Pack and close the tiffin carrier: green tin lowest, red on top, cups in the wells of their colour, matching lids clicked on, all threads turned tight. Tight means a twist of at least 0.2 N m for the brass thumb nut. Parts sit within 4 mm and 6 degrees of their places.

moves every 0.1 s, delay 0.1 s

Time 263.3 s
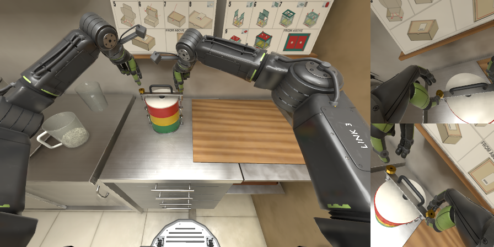C546 R495576379504600502472499596017t515529624i523559625m506562625r490543556l478541551e565536311 L450566379518598506529500404035t515478625i524428625m507428625r490460566l479461560e403550299 E500546

hold
R501500498499500501500 L502500498
R502502499 L503501498500500499500
R502503499499500502500
R502503499498503502500 L501499499500503500500
R501501499499519502500 L501498500500519500500
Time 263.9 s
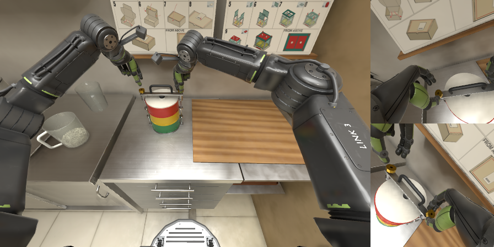C546 R496577379502600500472500596017t515529624i523559625m506562625r490543556l478541551e565537311 L451567379519598506529500404035t515478625i524428625m507428625r490460566l479461560e403551299 E500546

R502500499499537501500e474489499 L501498500500536500500
R502500499500545500500 L500499500501544500500
R502500499500546499500 L500499500501545500500
R502500499500544499500e449508497 L502498500501544500500
R503500499500542500500 L503498500501542500500
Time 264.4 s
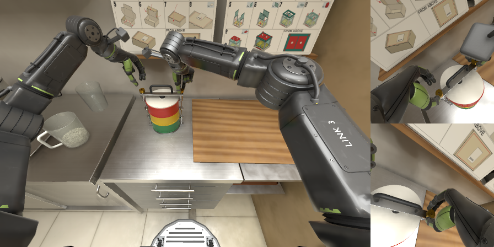C546 R496577380500600499534501594017t514529624i524559625m506562625r490543556l478541551e552533311 L451567379519598493467500405035t515478625i524428625m507428625r490460566l479461560e403553299 E500546

R503500498499528500500 L503498499501528500500
R502500498499511499500 L502498498501511500500
L501498498501502501500
hold
Rt501511497i499496499m500493497 Lt500499500i500501500m500502500
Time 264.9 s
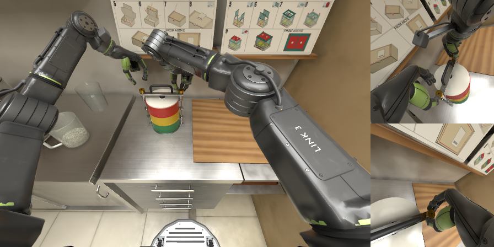C546 R496577379500600499569501572017t514529624i523558625m506562625r490543556l478541551e536536309 L451567379515598487432501427035t515478625i524428625m507428625r490460566l479461560e410551303 E500546

R503500497501498501500t500505499i500498500m500497499 L502499499500498500500
R503499496501494501500t500499500i500501500m500501500 L502499499499494501500m500501500
R503499496502482502500t500497500i500503500m500503500 L501500498499483501500e489502494
R503500496503470505500t499495500i500504500m500505500 L500500496500470500500
R503499495503462507500t500493500i500511500m500507500r500499504l500500502 L500500495500462500500
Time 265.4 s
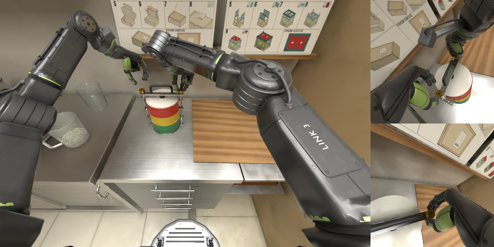C546 R497578379499600500559500581021t515527624i524561626m506564625r490543556l478541551e544536310 L451567379515598488441499419033t515477625i524429625m507429625r490460566l479461560e408551302 E500546

R503498496502456508500t500495500i500511499l500499503 L501501496500457500500
R503498498501452509500t501499500r500498507l501498506e548515500 L502502497500453500500
R503499500500453508500t501502500i500501500 L502506498500454500500
R502498501500455507500r500500503l500500503 L502510499500455499500
R501498502499456505500r500500502l500500502 L501511499500456500500
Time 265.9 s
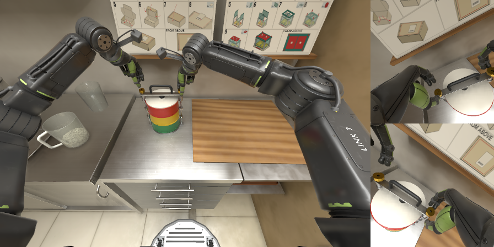C546 R497578379486599495483502598035t515522624i524573625m506571625r490541563l479539557e570541312 L451569379518598503518500402033t515477625i524429625m507429625r490460566l479461560e401552299 E500546

R500499502500458503500i500499500r500500502l500500502 L501511499500458500500
R498499501501462502500 L500511499500463500500
R499499500501477501500r500499501 L500513499499478500500
Re491500501 L501513499499492500500e506499503
L500507498
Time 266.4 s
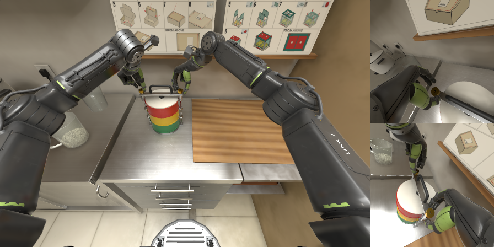C546 R496578379488598485424501565033t515523624i524571625m506571625r490541566l478539559e565548313 L450576379513598515576500435033t515477625i524429625m507429625r490460566l479461560e411553304 E500546

hold
hold
hold
hold
Rt500501500i500499500m500498500 L501499499t500499500i500501500m500501500
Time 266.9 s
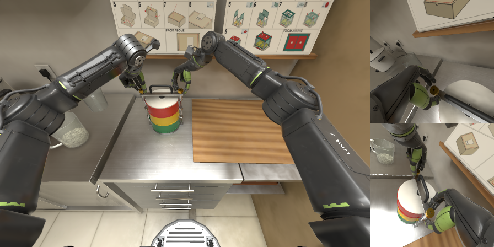C546 R496578379488598485424500565033t515523624i524571625m506571625r490540566l479539559e566548313 L450578379513598515577500436033t515477625i524429625m507429625r490460566l479461560e411552304 E500546

R500499498500502500500t500505500i500495500m500495500 L501499498500502500500t500495500i500505500m500505500
R500499497500504500500m500495500 L501499498500504500500t500495500
R501499498500505500500t500505500i500495500m500495500 L500499498500505500500t500495500i500505500m500505500
R501498498500508500500t500504500i500495500m500496500 L501499499500508500500t500495500i500505500m500504500
R502498497500520500500t501509498i499496499m500496498r500500499 L501499499500520500500t500490497i499504499m500504498r500500499l500500499
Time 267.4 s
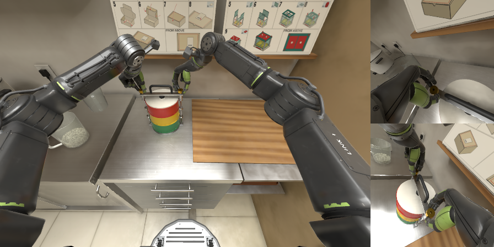C546 R496578379487598485427501568023t515528624i524566625m506565625r490540566l479539559e567548313 L450578379513598514574500432023t515473625i524434625m507434625r490460566l479461560e410552304 E500546

R502499496500533499500t502522492i498491496m499490495r500500497l500500498 L500499498500533500500t502478492i499509497m499509496r500500497l500500497
R502499495500540499500t503528489i498488495m499486493l501500497 L500499498501540500500t502475490i499510496m499511495
R501498496500543500500i498487496r500500497 L499498499501543500500t502474489i498511496m499513494r500500497l501500497
R500498497500544501500t503527488i498484495m500484493r500500497l501501498 L499498499500544500500t501474489i498511496m500514494r500500497e487505490
R500498497500546500500r500500497l500500498 L499498500500546500500t501473489i498514495m500515494r500500497l501500498
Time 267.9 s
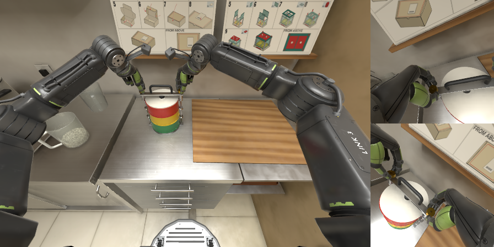C546 R497578378483598495479501598016t515533623i524564625m506564625r490540563l479540557e572543311 L451578379518598504522499403016t517468623i524438625m506436624r490460563l479461557e400556298 E500546

R500498497500547500500t503525490i498486495m500486494r500500497l500500498 L499498501501547499500t500474489i498514495r500500497l500500498
R500498498500548500500t503522491i497488495m499487494r500500497l500500498 L500498501501547499500t500476491i498512496m499514495r500500497l500500498
R501498500500548500500t503519492i497489496m499489495l500501498e447493499 L501498502501548500500t499478492i498510497m499512496l500500498
R502497500500535500500t503517494i498491497m500490496r500501498l500501498 L502498502501536500500t498481493i499508497m500510496r500499498l500499498
R503497499500516500500i499492498m500492497l500501498 L503498501500516499500t498483495i499507498m500508497
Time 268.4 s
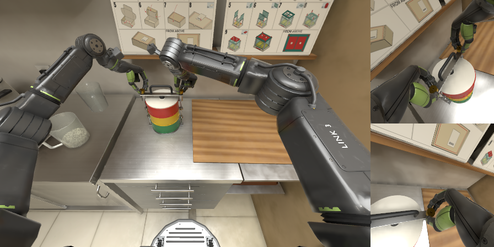C546 R496578379486598511562500578016t515531624i524562624m505563624r491540558l479540553e553538312 L451579379515598488439499421016t517468624i524438625m506437625r491460559l479460553e405557301 E500546

Rt503522492i498491497m500491496r499501499 L503498499500504500500t497485495i499506498m500507497r499499498l500499499
Rr499501499l500501499 Lt498486496i499505499r499499499l500499499
Rt503523492i498488496m500489496r499501499 Lt498491497i499503499m500506498
Rt503524492r500502499 Lm500506498r500498499l500499499
Rt502518494i498491497m500492497r500501500 L501498498500499500500t499493498i500502499m500504498r500499499
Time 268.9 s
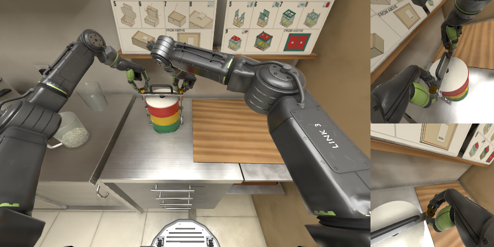C546 R497578379487598513573500568016t515531623i524562625m505562624r490541556l478542551e549537311 L451578379513598486428500431017t515469624i524438625m506436625r490459557l478459551e409556303 E500546

R502498499500497500500t501506498i499497499m500497499 L501498500500497500500t500497500i500501500m500502500r500501500
R502498500500491500500t500499500i499502500m500502500r500499500 L501499501500492500500t500501500i500499500m500499500l500501501
R501498499500476500500t500498500i500503500m500503500r500499500 L500499500500477500500t500502500i500497500m500497500e485500492
R501499499500461501500 L500500498500462500500
R501500498500454501500i500501500 L501499496500455500500m500499500
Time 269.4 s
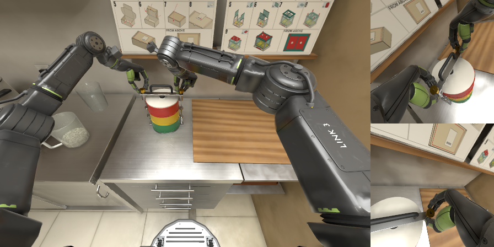C546 R497578379485598509554500584022t515528624i524564625m505565625r490541556l478542551e554537312 L451579380516598490448499415022t515472624i524436625m506434625r490459557l478459552e405556301 E500546

R502500499500453501500 L502499496499453500500e492501494
R502499499500453501500m500499500 L502498497500454500500
R501500499500454501500i500499500e519515499 L502499498500456500500
R500499500500456501500i500498500 L501499499500457499500
R499499500500457501500 L501498499500457500500
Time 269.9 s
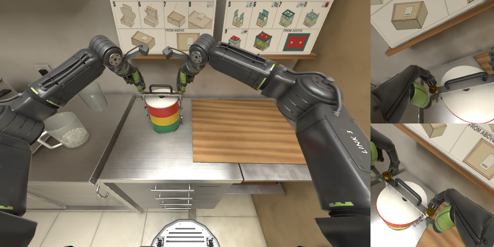C546 R497578379483598493471502596023t515528624i524566625m505565625r490541556l478542551e572544311 L451578380518598506530500405023t515472624i524435625m506433625r490459557l478459552e400555298 E500546

R498500501500458501500 L500498499499458500500
R498499501501465501500i500498499 L501498499500465500500
R499499499501480501500 L501499499500480501500
Ri500501500
R501499498t499502499i500501500 Li500499500r500500502l501500502
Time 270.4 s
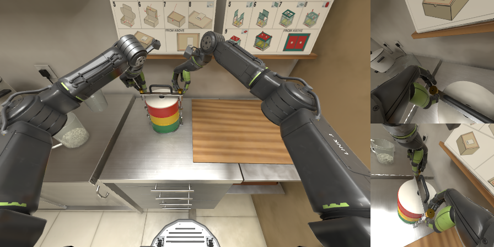C546 R496578379488598484423501564022t515527624i524564624m505564625r490541556l478542551e565549313 L451578380512598515577501436024t515473624i524435625m506434625r490459557l478459552e412553305 E500546

hold
Lt500501500
Rt500498501i500500501m501498501r500499507l501497507 Lt500497500i500502501m500503500r500501508l501502507
R501499498500502500500i500498501r500499510l501497509 L500499499500502500500t500496500i500503501m500504500
R501499498500505500500i500500501m501501501 L500499499500505500500t500498500i500499500m500501500
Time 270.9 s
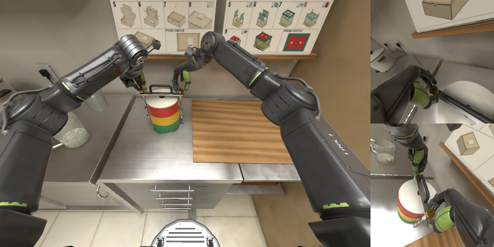C546 R496578379488598485424501565023t515526624i524565625m506564625r490540560l479540555e565549313 L451578380512598515577500436022t515472624i524435626m506435625r490460563l479461557e412553305 E500546

R502499497500518500500t501513497i499496499m500495498r500500502l500500502 L500499498500517500500t501488497i499504498m500504498r500499500l500500499
R503499496500532499500t503529490i498489496m499487494r500500497l500500498e522491495 L501499497500532500500t502479493i499508497m500508496r500500497l500500497
R502499495500539499500t504536484i498484493m499482491l501500497 L501499496500540500500t502472489i498512496m500512494r500500497l501500497
R501498495500542500500t504530487r500500497 L500498497500543499500t501471488i498512496m499515494r500500497l501499497
R501498496500544501500t504529488i497483494m499481492r500500497l501501497 L499498498500544499500i498514495m499517493r500500497e483504488
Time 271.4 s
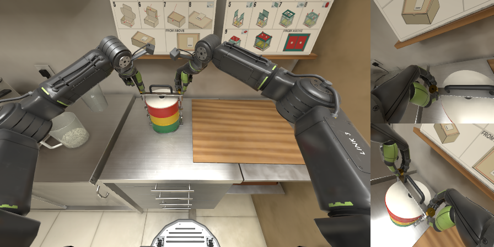C546 R497579379484598492464501593016t514533623i525563625m506564625r490540563l479539557e572545311 L451579379517598507537500407016t517467623i523437624m506435625r490460563l479461557e404555300 E500546

R500498497500545500500t504526489i497485495m499482492 L499498498500544500500r500500497l500500498e489499492
R500498497500546500500t504524491i497486496m499485494r500500497l500500498 L499498498500546500500t500474489m500516493r500500497l500500498
R500498497500547500500t503520493i497490497m500489495r500501497l500500498 L500498499500547499500t499477491i498511496m500515494l500500498
R500498499500547500500t502516495i497492497m500491496l500500498 L501498501501547499500t499479492i498510497m500513495r500499497l500499498
R501498500500543500500t501512496i498493497m500493497r500501498l500501498 L502498502501543499500t499481493i499509497l500499498
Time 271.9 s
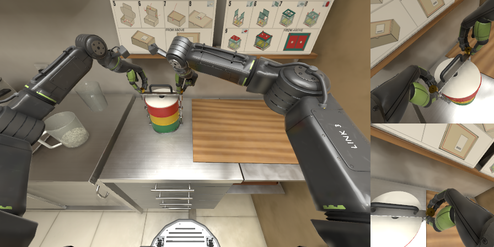C546 R496578379484598508548500588016t515531624i524563625m505562625r490541558l479540553e561538312 L451578379516598490454499411016t517468624i523438624m506436625r490460559l479460553e401556298 E500546

R502498499500526500500t501511497i499495498m500494498 L503498501501526499500t498482494i499508498m499511496
Rt501510497r499501499l500501499 Lt498483494i499507498m499510496r500499499l500499499
Rt502516495i499492498m501492497l500501499 Lt498484495i499505499m500509497
Rt503519494i498491497m500491496r500501499 Lt498485495m500508497r499499499l500499499
Rt502514496i499494498m500493497 Lt498490497i499503499m500506498
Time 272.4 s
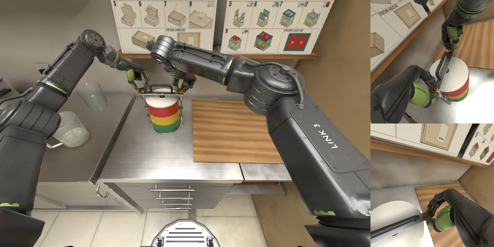C546 R497578379488598513573500569017t515530624i524562625m506562625r490542557l478541551e549538312 L451578380514598486428500430016t516469624i523439625m506436625r490458557l478459551e409555303 E500546

R502498499500497500500t500504499i499499499m500498499 L502498500500497500500t500497499i500501499m500502499r500500501l500501500
R502498499500490500500t500499500i500502500m500502500r500499501l500499501 L501498500500491500500t501501500i500499500m500499500r501501501l500501501
R501498499500475501500t500497500i500503500m500503500 L500499499500475501500t501502500i500497500m500497500e482501489
R501499498500460501500 L499499497500460501500
R502499497500454500500i500501500e543505499 L501499495500455500500i500498500m500499500
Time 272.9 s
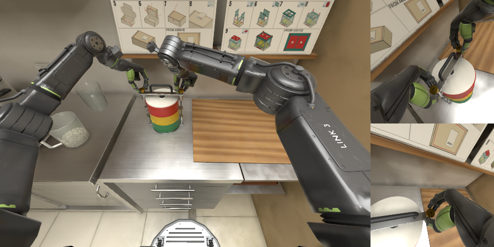C546 R497578379484598509552500586023t515527624i524565625m506564625r490541557l478540552e555538312 L451578380516598490450499414022t517472624i523436625m506434625r491459557l478459552e405555300 E500546

R502499498500453500500 L502499496500454499500e493500495
R501499500500454501500m500502500r500500501l501500501 L501498498500454499500
R500500500499455501500e516514499 L501499498500456499500
R500499500500456501500i500498500r500500501 L501498498500457500500i500501500m499502499
R499499500500458501500 L501499499499458500500
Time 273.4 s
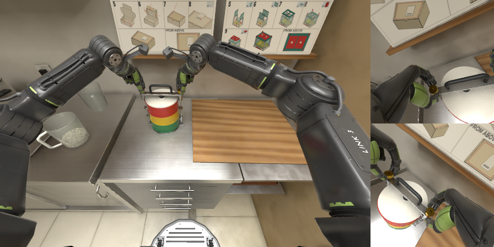C546 R497578379484598493469502595025t515527624i524566625m506567625r490541558l479540553e572543311 L451578380518598506532500405023t517472624i523435625m506433625r491459557l478459552e400554297 E500546

R499499501500459501500 L501498499499458500500
R499499500500466501500 L501498499500466501500
R500500499501482501500 L501499499500482501500m500499501
R500499498501495501500 Lt500501500r500500501l501500501
Ri500501500r500500502l500500502 Lt499501500i500499500m501499500r500501502
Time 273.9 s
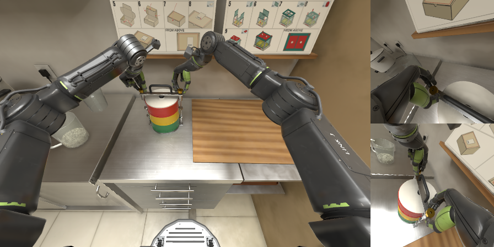C546 R496578379488598485423501564024t515527624i524565625m506567625r490541558l479540553e565548313 L450578380512598515577500436022t517472624i523436625m505434625r491459557l478459552e411552304 E500546

Rr500499504 Ll500500502
Rr500499504 Li500498500r499500502l500501504
Ri500501500r500500504l500500502 Lt499500500i500498501m500499501r499499504
R501500500r500501503 Lr499499504l500500503
Rm501500500r500500502l500500502 L501500499r500500504l500500502
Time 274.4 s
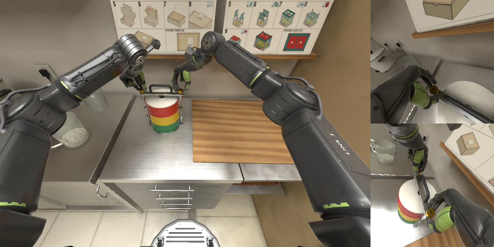C546 R496578379488598485424500564025t515527624i524566625m506567625r490540564l478540556e566548313 L450578380512598515577500436025t516473624i523433625m506433625r490459562l478460556e412552305 E500546

Rr500500502l500500502 Lr500500502l500500502
Lr500500502
Lr500500502
Rt500503500i500496500m500496500l501499502 Lt500496500i500505500m500505500l501501501
R501499498500502500500 L501498499500502500500t500491498i500505499m500505498r500501500
R501499498500506500500t500504500 L500498499500506500500t500497500i500503500m500504500r500501500
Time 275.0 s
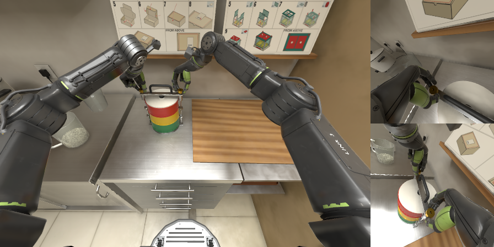C546 R496578379488598485424500564024t515527624i524566625m507566625r490540566l478540559e565549313 L450578380512598515577500436023t515472624i524434626m506434626r490460566l478460559e412552305 E500546

R502499497500519499500t501505499i499498499m499497499e513495498 L500499498500519500500t501491498i499504499m500505498r500500499e485501492
R503499496500533499500t502521493i498490497m499490495r500500497l500500498 L501499497500533500500t502479493i499510497m500511496r500500497l500500498
R502498495500540500500t504533485i497483493m499484492 L501499496500540500500t502472489i498513495m500513494l501500497
R501498496500543501500i497482493r500500497l501500497 L500499497500543500500t500477492i498511496r500500497
R501498497500544501500t505530487i497481493m499484493r500500497 L500498498500544500500t499481493i498510496m499512495r500500497l501499497e485505489
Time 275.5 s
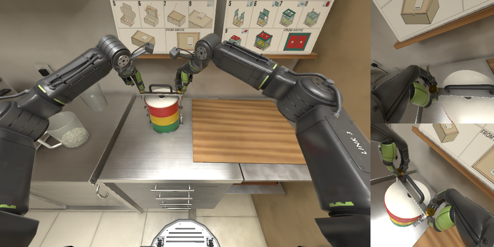C546 R497578379483598492466501594015t513533623i524564625m506562624r491540564l479539558e573545311 L451578379517598506535500406016t517468624i524438625m507436625r490460563l479461557e403554299 E500546

R500497497500545500500t506528489m499485494l501500498 L500498498500545499500t499483494i499509497m499510496r500500497e491499494
R500498497500546500500t505526489i497483494m500487494r499500497l500500498 L500499499500546499500t499486495i499507497m500508496r500500497l500500498
R500498498500547500500t505522492i497487496m501490496l500500498 L500498500501546499500t499487496i499506498r500499497l500500498
R501498499500547500500t504518494i498489497m501493497r500500497l500500498 L502498501501547500500t499488496m500508497l500500498
R501498500500541500500t504514496i498491498m500495498r500501497l500501498 L503498502501541500500t499485495i499507498m499509497r500499498l500499498
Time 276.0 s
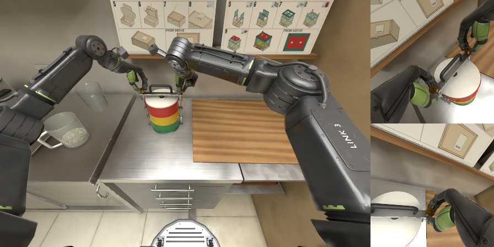C546 R497578379484598509549500587016t514532623i524563625m506561624r490540560l479539554e561538312 L451579379516598490452499412017t516469624i523438625m507436625r490460559l479460553e400555298 E500546

R502498500500524500500t503512497i499493498m500496499l500501498 L503498501500524499500t499483494i499508497m499510496
Rt503509497i499494498m500497499l500501498 Lt499481493i499509497m500511496r500499499l500499499
Rt503508498m500498499r500501499 Ll500499499
Rt503509498l500501499 Lt499484495i499506498m500509497r499499499
Rt503512497m500497499r500501499 Lt499487496i499505499m499508497r499499499
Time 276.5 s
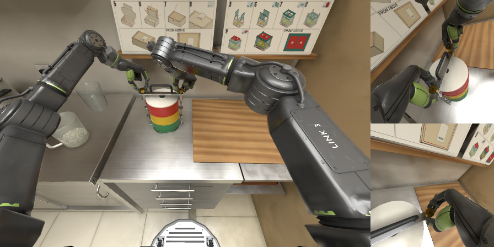C546 R497578379488598513573500569018t514529624i524563625m506561625r490541557l478541552e549537312 L451579380514598486428500430016t516469624i524440624m507437625r490458557l478459551e409554303 E500546

Rt503511497m500498499r499501499 Li499504499
Rt503511497r499501499 L503497498t499487496m500507497r500499499
Lt500488497
L502497499t500487496
Rt503513496i498493498m500497499r500501500 Lt501485496i499505499m500508497
Rt503514496 Lt501484495
Rt503511497i499494498m500498499 Lt501485495
R502498500500498500500t501505499i500497499m500499500 L502497499501498500500t500494498i500502499m500503499
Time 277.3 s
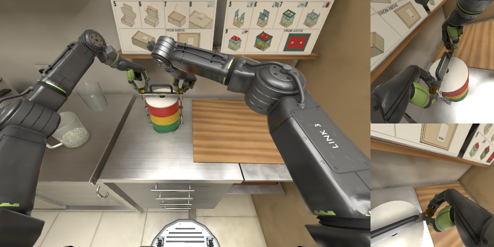C546 R497578379487598513573500569017t514530624i523563625m506561625r490543556l478542551e549537311 L451579380514598485428500430017t515470624i523440625m506437625r490457556l478459551e409554303 E500546

R502499501500495500500t500499500i501500500m500501500r500499500 L502498500501495500500t500501500i500499500m500499500
R501499500500482500500t500497500i500502500m500503500 L501498500500482501500t500503500i500497500m500497500
R501499499500465500500i500503500e536501501 L500498498499465501500e478500486
R501499498500456501500 L500499496500456500500
R502499498500453501500 L501499496500454500500i500499500
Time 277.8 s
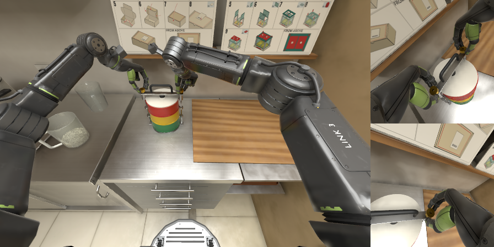C546 R497578380484598507543500591023t514527624i524566625m506564625r490542556l478542551e558538312 L451578380517598491459499409023t515473624i523437625m506434625r490457556l478459551e403555299 E500546

R502500499500453501500 L501500497500454499500i500498500r500501502l500501501
R501499500500455501500 L501499498500455499500i500498500
R500499500500457500500 L501499498500456500500l500500501
R500499500500458500500 L501499499500457500500r500500501l501500501
R499499501500458501500i500498500 L501498499500458500500
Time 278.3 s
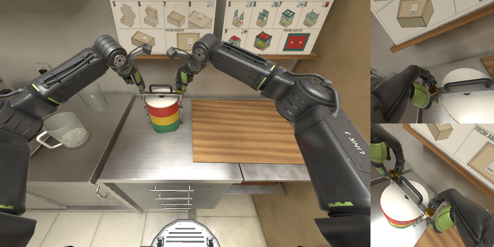C546 R497578380484598491460502592024t514527624i524567625m506565625r490542556l478542551e572545311 L451578380517598508541500409025t515473624i524435625m506432626r490458558l478459552e401552298 E500546

R498499501500461501500i500499500 L500498499499462500500m500501499
R500500500501475500500 L500499499499476500500r500500501l500500502
R500500498501491500500i500501500m500501500r500499502l500499501 Li500499500r500500502l500500503
Rm500502500r500498506l501498505
Rr500500505l500499504 Lr500500502l500500503
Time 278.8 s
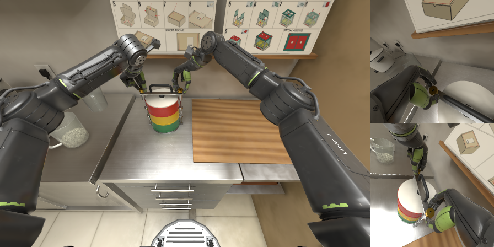C546 R496578380488598484423501564024t514527624i524566625m506565625r490541557l478541552e564549313 L451578381513598515577500436024t515473624i524434625m506434625r490458560l478459555e411550304 E500546

Rr500500503 Lr500500502
Rr500500502l500500502
Rr500500502l500500503 Lr500500502l500500502
Rr500500502l501500502 L500500499r500500502
Rr500500502l501500502 Lr500500502
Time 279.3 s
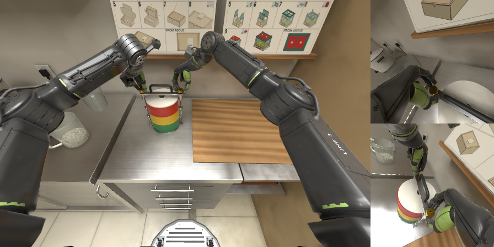C546 R496578380488598485424501564025t514527624i524567625m506567625r490541563l478540558e564549313 L451578381513598514576500435025t515473624i524434625m506434625r490458563l478460558e412550305 E500546

Rr500500502 Lr500500502l501501501
hold
Rr500499501l500499501 L501499498500499500500r500501501
R501499499500501500500t501504501i500495500m500496501 L501499499500501500500t500496500i500504500m500504500r500501501
R501499499500503500500 L501499499500503500500r500501501
R501499497500513500500t501502500i500499500m500499500e512495498 L500499498500512500500
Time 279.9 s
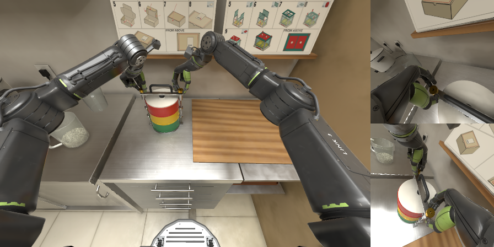C546 R496578380488598485424501565023t514527624i524566625m506566625r490540566l478539560e564549313 L451578381513598514576500435023t515472624i524435625m506434625r490459565l479461559e411551305 E500546

R503499496500527500500t502514496i498494498m500495497r500500499l501500499 L501499497500527500500t501486496i499505498m500505498r500500499l500500499
R503499494500537500500t503525491i498488496m499490495r500500497l501500497 L501499497500537500500t503472489i498512495m499512494r500500497l500500497
R501498494500541500500t503522492 L501499497500541500500t503466485i498515494m499516492
R501498495500542500500i498486496m499489496r500500497l501500497 L500498497501543500500t502470486r500500497l501499497
R500498496500543500500t504519494m500489496r500500497l501501497 L499498498501544499500i498516495m499517493r500500497e486501491
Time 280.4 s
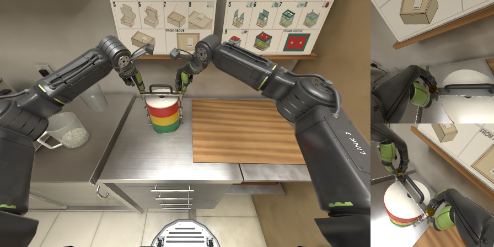C546 R497579379483598493466501594016t514532624i524564626m506563625r490540563l479539557e573544311 L451579380517598506535499406015t517467623i523438624m506436624r490460563l478461557e402553299 E500546

R500498496500545500500t503517494i497487496m500490496 L499498498500544499500t501473488i497515495r500500497l501499498
R500498496500545500500t503516495i498489497m500492497r500500497l500500498 L500498499500544500500t500475490i497513495m500515494r500500497l500500498
R500498499500545500500t502513496i498491497m500494498l500500498 L501498501501545500500t499479492i498511496m501512495l500500498
R501498500500546500500t502510498i499493498m500496499r500501497l500500498 L501498502501545500500t499482494i499509497m501510496r500499497l500500498
R502498500500535499500t502508498i499495498m500498499l500501498 L502498502500535499500t498484495i499507498m500509497l500499498
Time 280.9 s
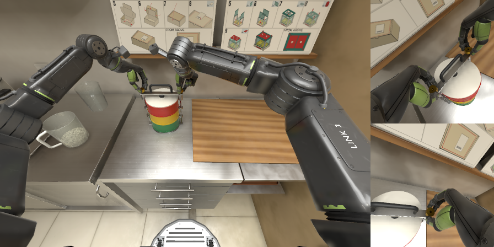C546 R497578379483598508547500588017t514531624i524563626m506562625r490540559l479539554e559538312 L451578380516598490454499411015t517468624i523439625m506436624r490460559l479460553e401554298 E500546

R502498500500517499500 L503498501500517499500t498486495i499506498m500508497
Rr500501499l500501499 Lt497487496i499505498r499499499l500499499
Rt503510497l500501499 L503498498500501500500t497490497i499504499m500506498
Rt503513496i499494498m500497499r499501499 Lt498489497m500507498r500499499
Rt503514496i499493498m500496499r499501499 Lt499488497r500499499
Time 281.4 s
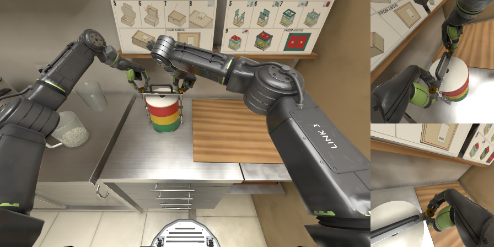C546 R497578379488598513573500569018t514529624i524563625m506562625r490541557l478541551e549538312 L451578380514598486428500431017t515469624i523439625m506436625r490458557l478458551e409554303 E500546

R502498499500499500500t502507498i499497499m500498499r500501500 L502498499500498500500t500494498i500502499m500504498
R502498500500496500500t500499500i500501500m500501500r501500501 L502498501500496500500t501500500i500500499m500500499r500501500
R502499500500485501500t500498500i500502500m500503500 L501499501500486501500t500502500i500497500m500498500
R501499499500469501500t500498500i500503500m500503500r500499500e533501502 L500499499500469501500m500497500e477500486
R501499498500459500500 L500499496500459500500m500498500
